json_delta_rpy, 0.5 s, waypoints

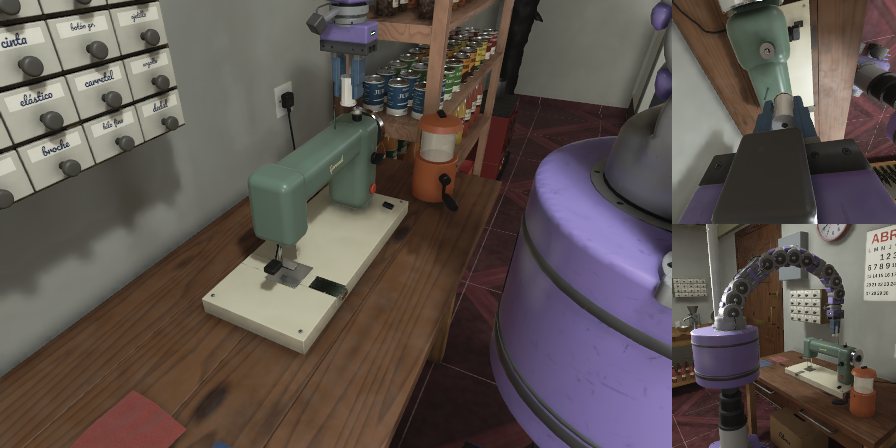R 609 -74 335, 0 0 -100, -94 -35 0, 27. Camera -16 503 596, 63 -54 -56, -66 -75 -1

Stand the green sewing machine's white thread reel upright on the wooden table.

{"arm": {"position": {"x": -128.8, "y": -49.5, "z": -124.5}, "rotation": {"roll": 0.6, "pitch": -0.1, "yaw": 0.0}, "grip": 0.23}}
